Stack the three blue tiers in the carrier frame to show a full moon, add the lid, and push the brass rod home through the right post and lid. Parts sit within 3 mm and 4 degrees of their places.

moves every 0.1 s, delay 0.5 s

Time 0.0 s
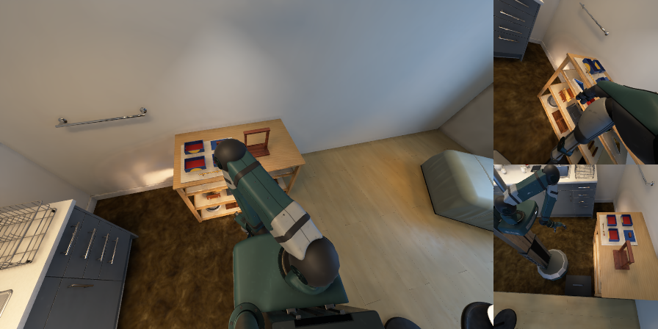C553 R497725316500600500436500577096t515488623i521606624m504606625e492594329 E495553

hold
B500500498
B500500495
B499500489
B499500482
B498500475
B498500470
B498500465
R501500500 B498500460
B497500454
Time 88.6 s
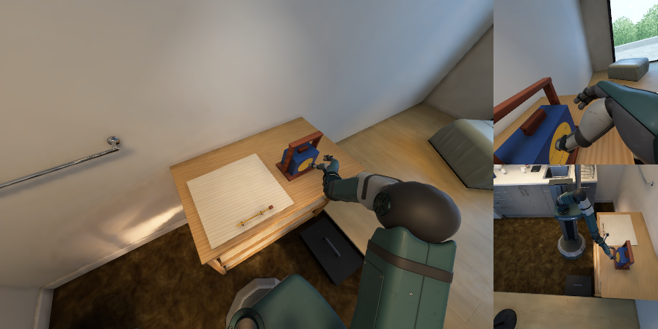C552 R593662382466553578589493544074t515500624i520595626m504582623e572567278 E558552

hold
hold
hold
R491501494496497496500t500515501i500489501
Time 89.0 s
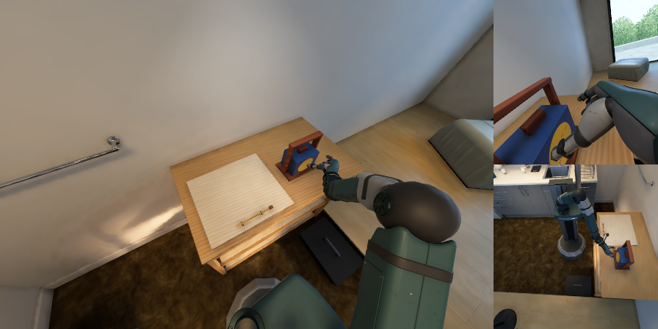C552 R593662382466553578589493544072t515488623i515606624m506544577e572567278 E558552

R481502487492493492500t500517500i500489502
R470503479488489488500t500514497i500488500
R463504475485486485500t500510491i500487490
R458506473483482483500t501512484i500488487
R455507472483480482500t501510486i501489484
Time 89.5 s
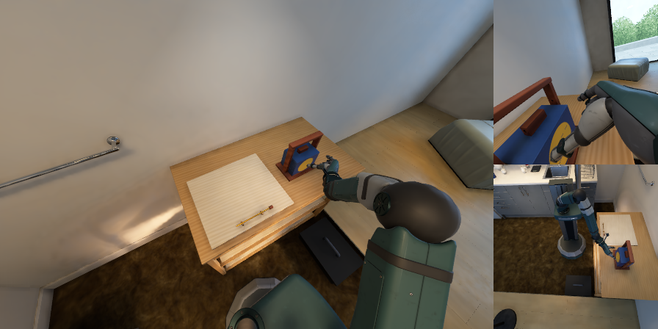C552 R593662382466553577589492545071t515488623i515605624m506544575e572567278 E558552

R453507471484479482500t500511491i501490491
R454506471484478483500t500510497i501490496
R454507472485476483500t501512499i501489499
R454508473486475484500t500500499i500498499m500500499
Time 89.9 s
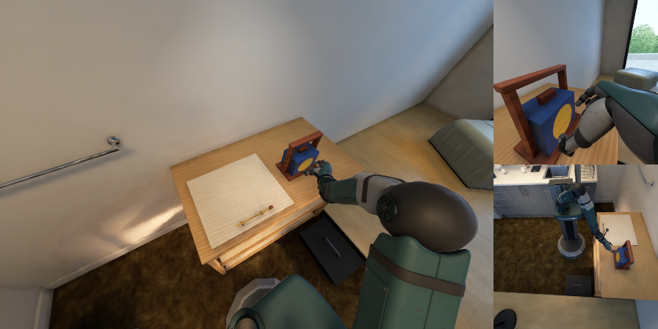C552 R580665372466572560578486561040t516509618i515584620m506544575e568561274 E558552

R454510473486475485500t500505498i501493497m500500497
R455511473487474485500t500503500i500496500m501500500
R455514473488473485500t500501500i501493499m501500500
R455516473489473486500t501509497i502487495m500500498
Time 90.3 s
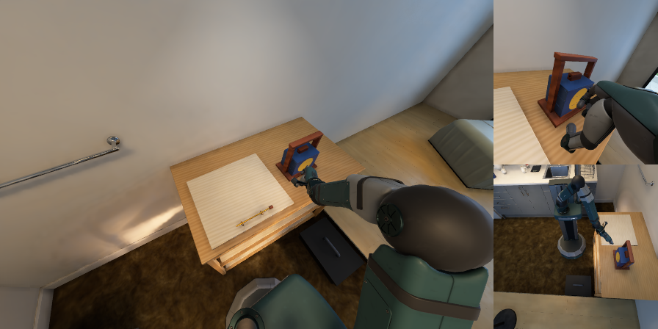C552 R563668359473591532552486584020t517523607i517571608m506544575e560554268 E558552

R455519473490473487500t501500500i500499500m500500501
R456521473491472488500t501507498i500496499m500500499
R458521473491473489500t500497502i499507504m500500502
R461519475492474490500
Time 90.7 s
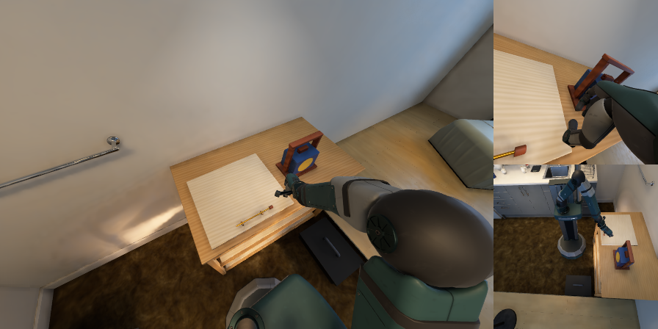C552 R546673346488599507515495599011t517529606i518565607m506544573e553550264 E558552

R468516479494479492500
R476512485496485494500
R486506492498492497500
R494502497499497499500
